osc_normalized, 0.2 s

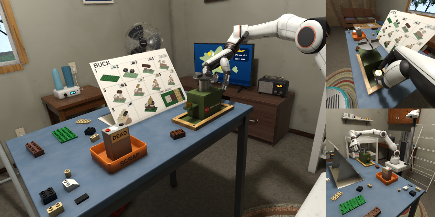R 618 -100 95, -35 35 -87, 70 72 1, 10, tips 21 43 176, 23 88 178, 8 62 103, -14 58 91, -30 56 82. Base. Camera 70 690 398, 71 -60 -37, -67 -74 -9

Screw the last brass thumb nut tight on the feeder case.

[-0.010, -0.010, 0.005, -0.002, -0.003, -0.367, 1.00, 0.001, 0.008, -0.002, -0.006, -0.016, -0.004, 0.007, 0.002, -0.014, 0.000, 0.000, -0.013, 0.004, 0.002, -0.014, 0.000, 0.000, 0.000]
